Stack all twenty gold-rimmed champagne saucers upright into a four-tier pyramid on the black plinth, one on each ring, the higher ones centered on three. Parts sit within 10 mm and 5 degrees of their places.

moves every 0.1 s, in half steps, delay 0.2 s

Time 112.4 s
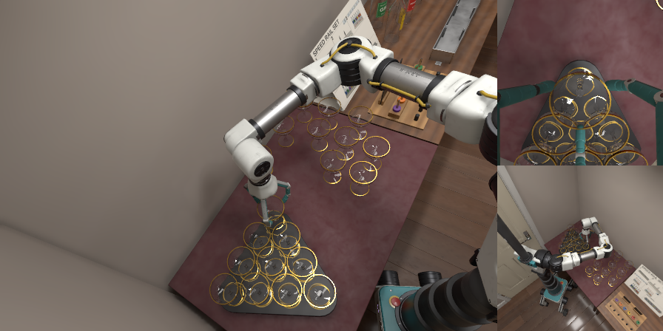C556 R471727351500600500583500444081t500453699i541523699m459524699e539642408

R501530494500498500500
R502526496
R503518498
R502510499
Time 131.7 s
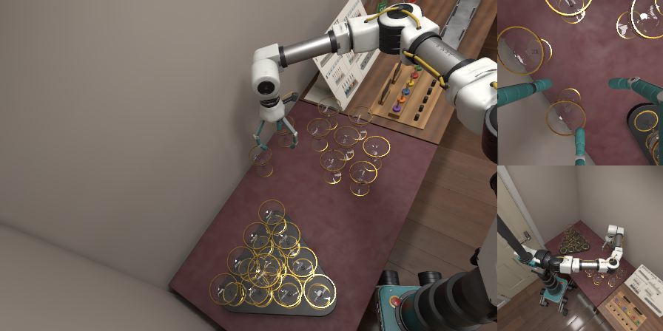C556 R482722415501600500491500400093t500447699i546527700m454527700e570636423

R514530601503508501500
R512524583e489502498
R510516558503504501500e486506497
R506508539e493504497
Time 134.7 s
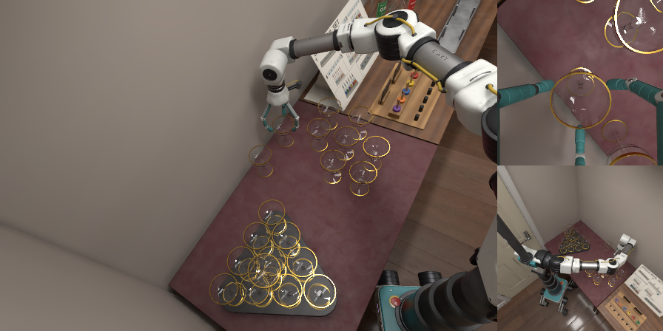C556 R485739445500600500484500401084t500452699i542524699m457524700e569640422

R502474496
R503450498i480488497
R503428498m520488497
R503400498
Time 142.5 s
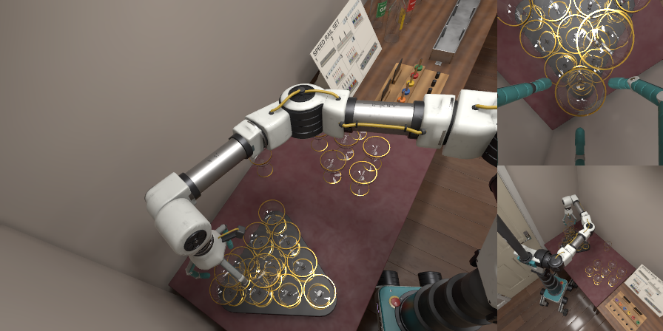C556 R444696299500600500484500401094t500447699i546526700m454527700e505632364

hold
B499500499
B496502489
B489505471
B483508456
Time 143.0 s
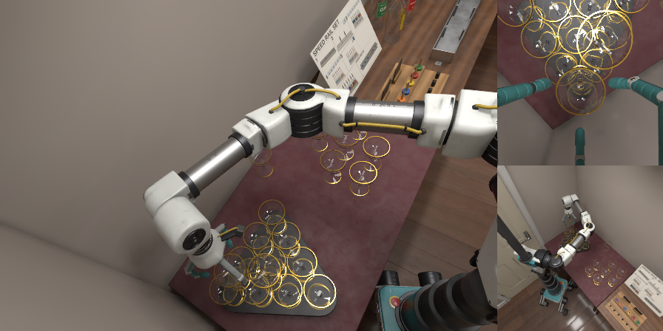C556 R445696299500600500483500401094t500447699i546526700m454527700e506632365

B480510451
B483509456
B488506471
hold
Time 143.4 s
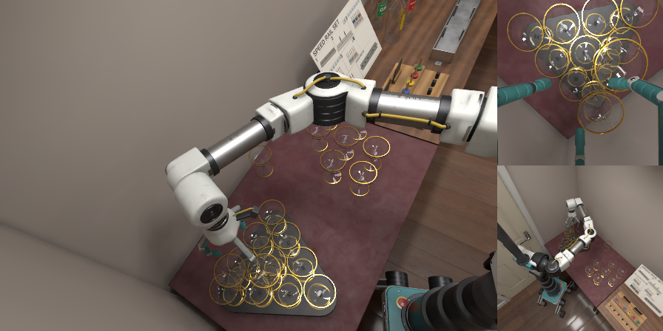C556 R456695315500600500471499404094t500447699i546526700m454527700e526632372

hold
hold
hold
R505496497
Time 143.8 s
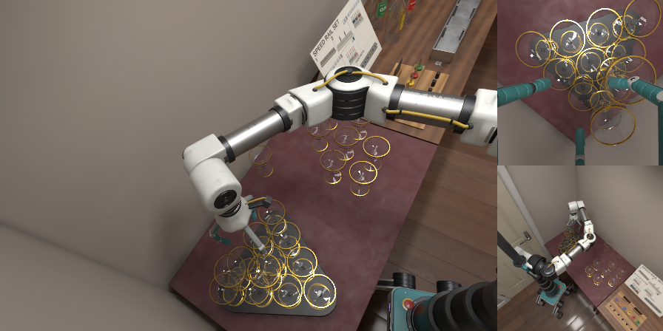C556 R458696318500600500467500405094t500447699i546526700m454527700e529632373

hold
hold
R502502506
R503506519
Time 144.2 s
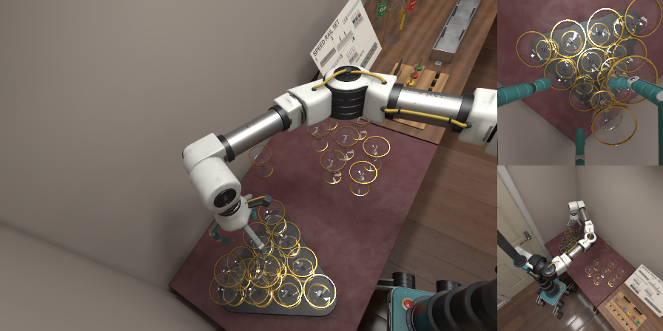C556 R458696318500600500467500405094t500447699i546526700m454527700e528632373

R504514538502498499500
R504520557
R505528580500496500500
R506536599
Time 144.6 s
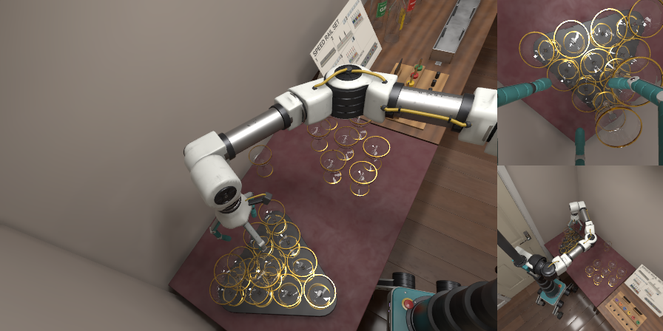C556 R459697322500600500468500405094t500447699i546526700m454527700e530633376

R505542614500496500500
R505544621500496500500
R505546624501494502500
R506544625501494502500
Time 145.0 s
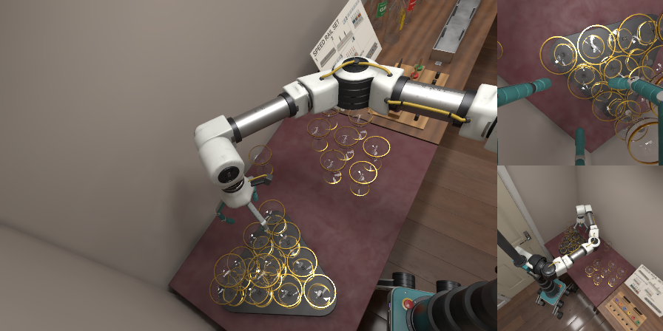C556 R459704340501600500470500405094t500447699i546526700m454527700e538636385

R508546624
R506546623502496499500
R506546623502494499500
R506546623
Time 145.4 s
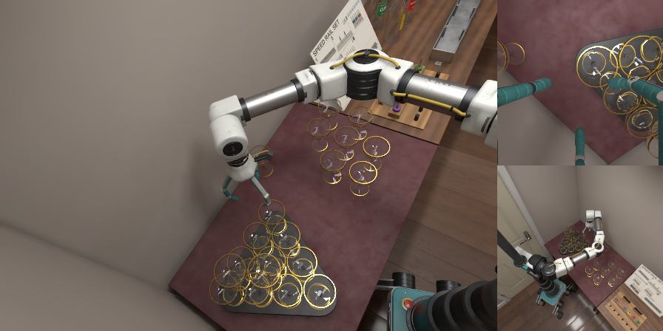C556 R460713363500600500473500404094t500447699i546526700m454527700e545640393

R508544624501494502500
R506544623
R507544620501496502500
R505542614501496502500
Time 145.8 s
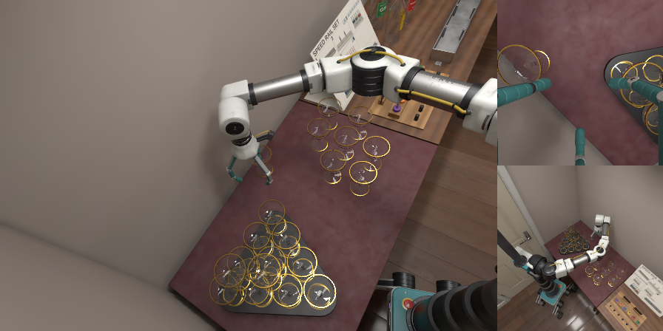C556 R461721385501600500476500403094t500447699i546526700m454527700e550642397

R506534599503496501500
R505528580503496501500
R504520557
R503512537
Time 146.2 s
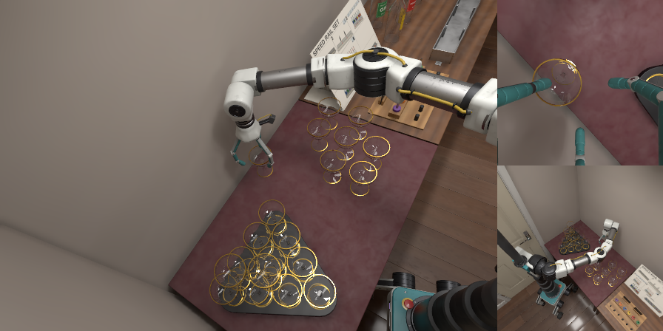C556 R461729405500600500479500402094t500447699i546526700m454527700e550644396

R502504518
hold
hold
hold
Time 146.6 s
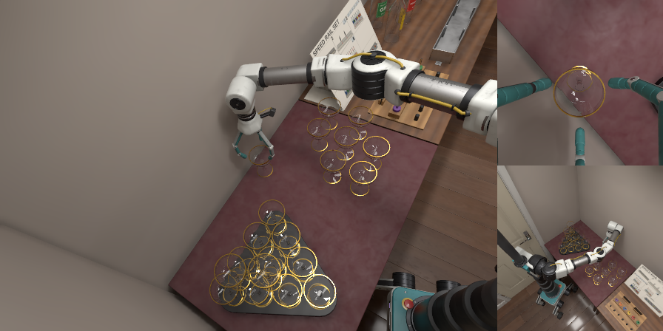C556 R462731411500600500480500402094t500447699i546526700m454527700e549645396

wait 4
R502496496
hold
hold
R502510496t500498500i502502500m498501500
R502524496
R502534496
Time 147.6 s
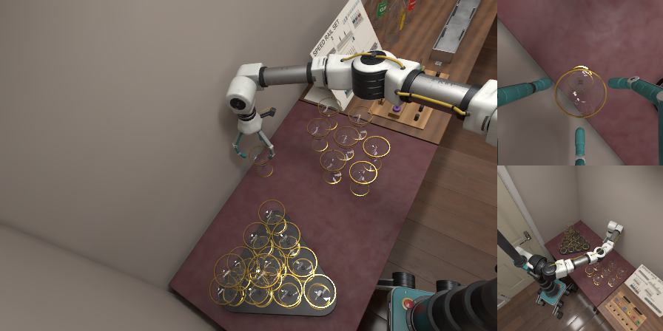C556 R462732411500600500480500402094t500446699i546527700m453527700e549645396

R502534496
R502526496i501500500
R502516496
R502506496
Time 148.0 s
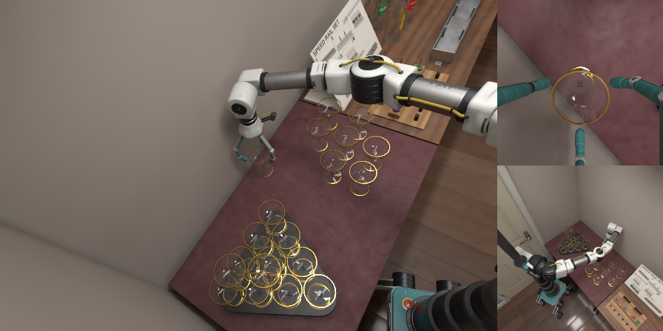C556 R462738411500600500480500402098t500445699i548528700m452527700e549648394

hold
hold
hold
Rt500506500i495497500m505498500
Rt500512500i490495500m510495500
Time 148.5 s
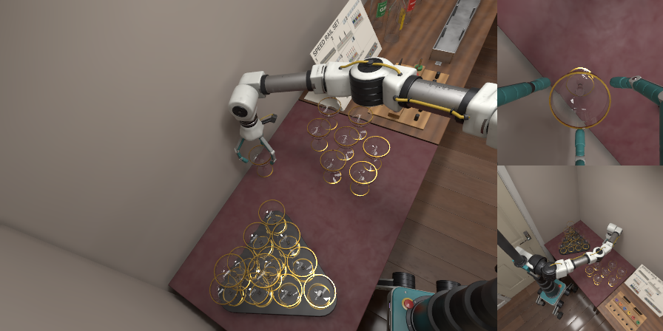C556 R462739411500600500480500402098t500445699i548528700m452527700e548649394

Rt500511500i490494500m510494500
Rt500503500i496498500m504498500
Rt500508499i490494498m510494498
Rt500514498i481489497m519489497
R502494496t500516497i479488496m521488496
R502488496
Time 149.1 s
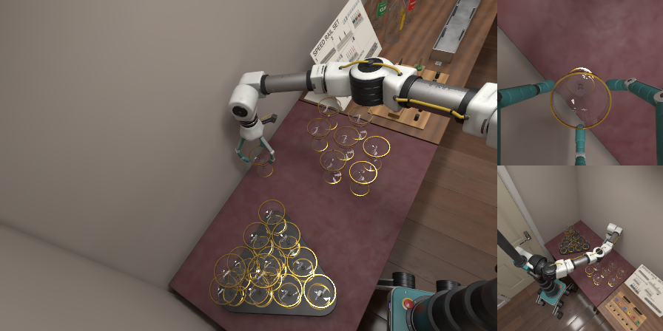C556 R462739411500600500480500402081t500454699i541524699m459524699e548649394

R502478496500498500500t500515498
R501464494i480487497m520487497
R503450486500494500500
R502434474500490500500
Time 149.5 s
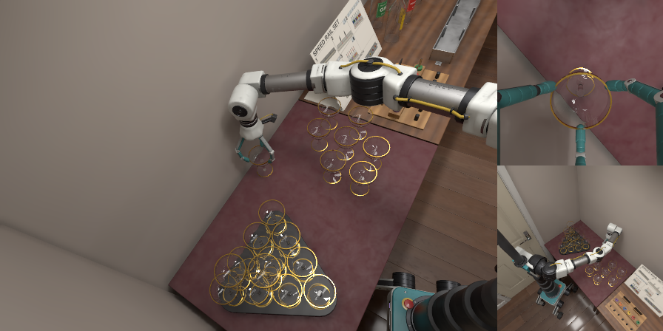C556 R462738411500600500480500402080t500455698i540524699m460524699e549648394

R502424456500484500500
R500416438500476500500
R498412420500468500500
R498410406500462500500
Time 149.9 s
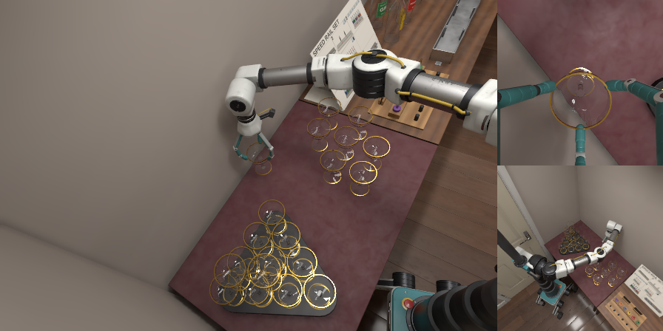C556 R461727406500600500487500401080t500455699i540524699m459524699e551643397

R498408396499460498500
R499408393499458498500
R498410391499458498500
R496412392498456501500
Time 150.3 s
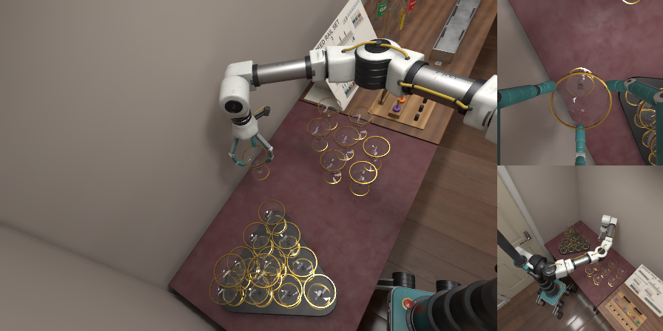C556 R461712390500600501509501400080t500455699i540524699m459524699e550637398

R497420390498456501500
R497432387500456500500
R497450380499456498500
R497470375499456498500
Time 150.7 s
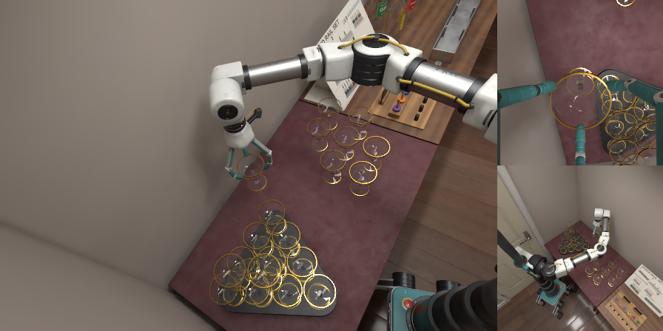C556 R460698372499600500535500406080t500455699i540524699m459524699e545631394

R496488371500458500500
R497504368500458500500
R497514365500458500500
R497518368500458500500
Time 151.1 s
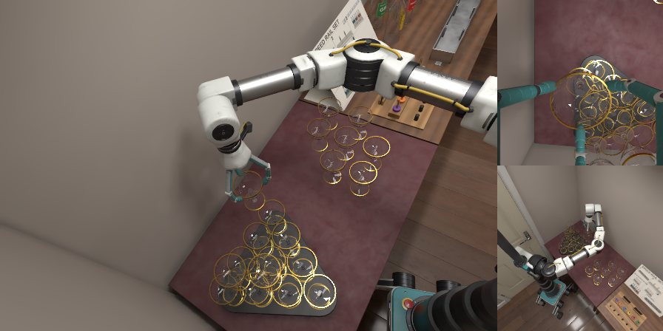C556 R459693350500600500559500419080t500455699i540524699m459524699e538630387

R497516380500462500500
R499512397498468501500
R500510421498476501500m521488496
R500506445498482501500
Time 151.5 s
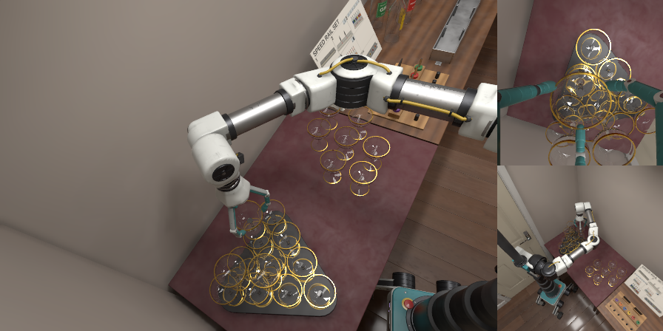C556 R458696328500600500577500436080t500455699i540524699m459524699e531632376

R501502466
R501498483
R502498492500498500500
hold
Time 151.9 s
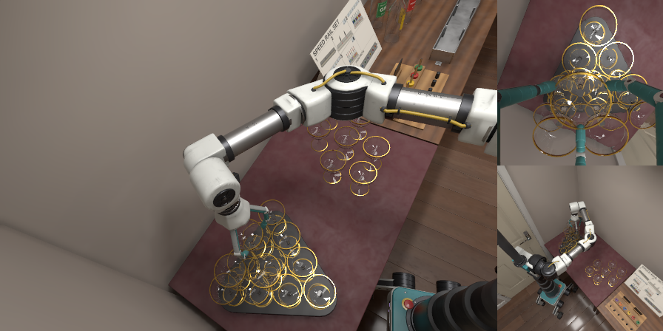C556 R458698319500600500583500444080t500455699i541524699m460524699e529633373

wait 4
R502496499
hold
hold
R501508497
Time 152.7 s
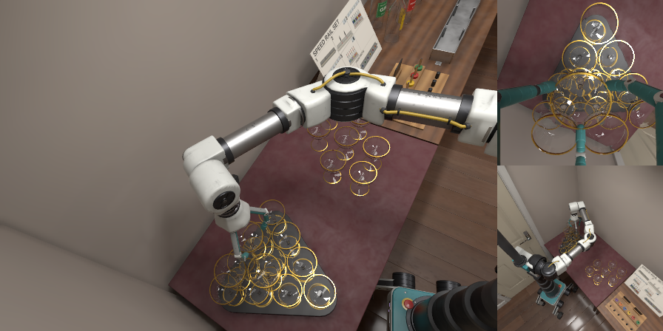C556 R457698319500600500583500444080t500455699i541524699m460524699e528633373

R499518496
R501528494500498500500
R501528494
R501524494
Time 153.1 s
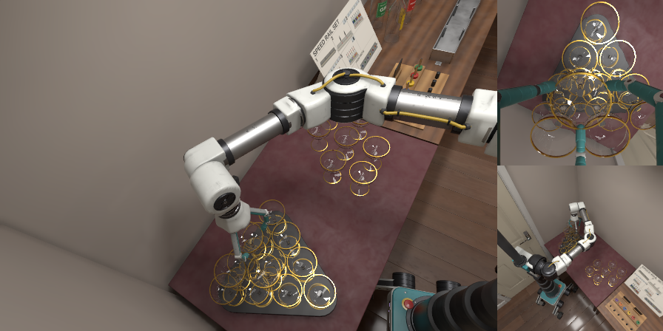C556 R457701318500600500583500445080t500455699i541524699m460524699e528634372

R501520497
R501512497
R502506499
hold
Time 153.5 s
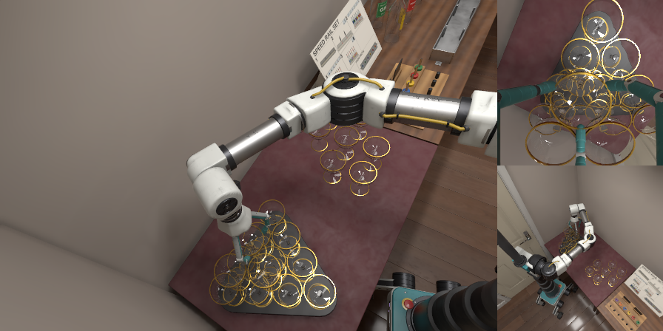C556 R457705318500600499584500445080t500455699i541524699m460524699e528636372

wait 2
R502498496t500511499i485490498m515491498
Rt500504500i495497500m505497500
Rt500499500i501500500m499500500
Rt500499500i501501500m499501500
R502498499t500499500i501501500m499501500
Rt500498500i502501500m498501500
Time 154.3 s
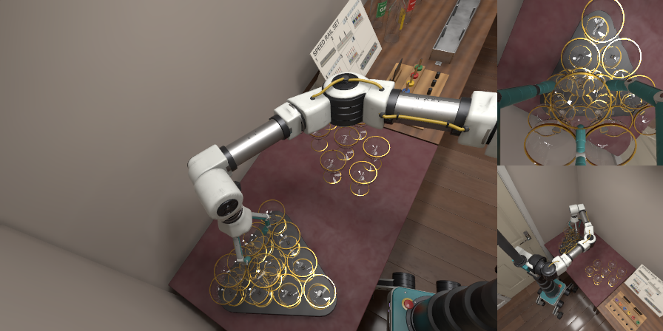C556 R457706318500600500584500445084t500453699i542525700m458525700e528637372

Rt500494500i504502500m496502500
hold
Rm498501500
Rt500499501m499500500
hold
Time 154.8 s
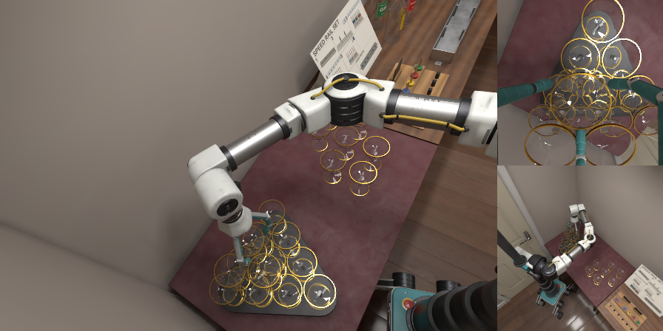C556 R457706318500600500584500445094t500446699i546527700m454527700e528637372

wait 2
R501492497
R501486497
R503474498
R507466503
R516460513
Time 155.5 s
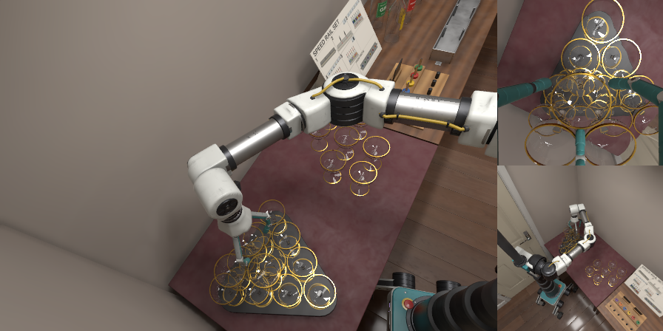C556 R457705318500600500584500445094t500446700i546527700m454527700e528636372

R526460526
R543464544
R558472560
R572482577e561490582
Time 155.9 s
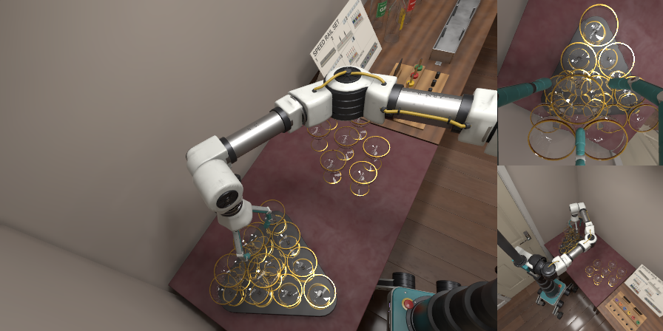C556 R459699321500600500584500445094t500446700i546527700m454527700e530634375

R582490588
R589496595
R590498596
R590504596
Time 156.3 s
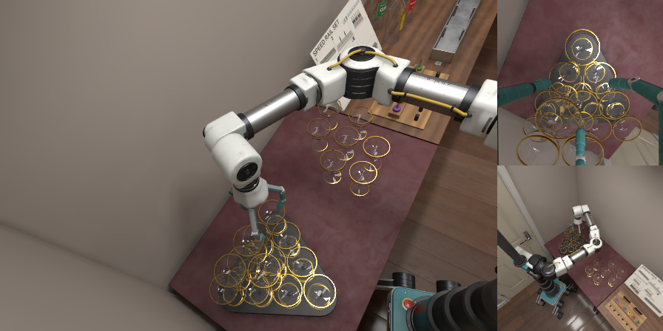C556 R470696333499600500584500445094t500446700i546527700m454527700e540632389

R588510593
R585522590
R582532588
R580546586
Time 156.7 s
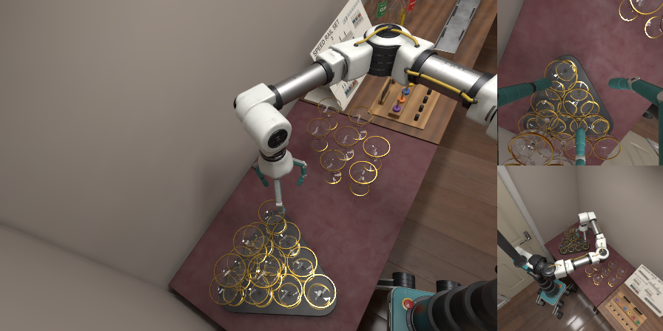C556 R487697353499600499584500445094t500446700i546527700m454527700e562633407

R578558583
R577566581502500499500
R574570580
R574572580
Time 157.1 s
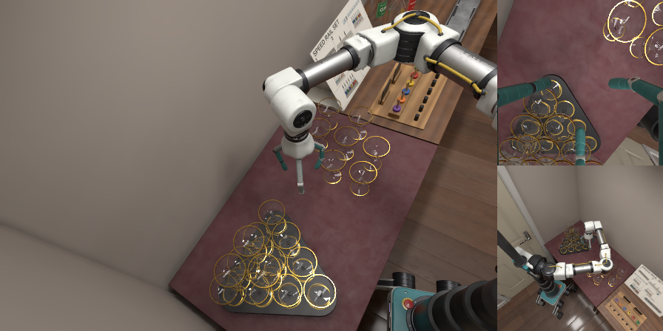C556 R501706368500600499584500445094t500446700i546527700m454527700e580636415

R574572580
R573570579
R570566574
R561558563
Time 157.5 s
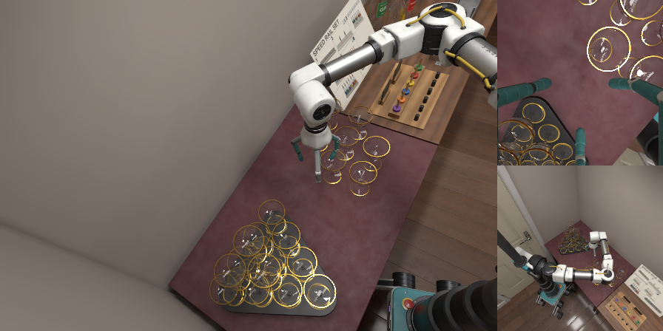C556 R514719383500600500584500445094t500446700i546527700m454527700e597637419

R549546552
R536532536
R525520524
R512510511
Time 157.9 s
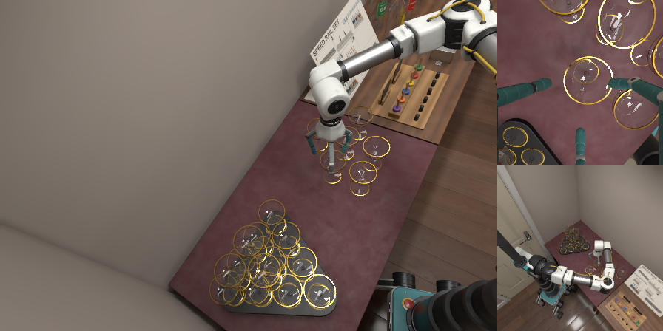C556 R524729394500600500584500445094t500446700i546527700m454527700e608637420

hold
hold
hold
hold
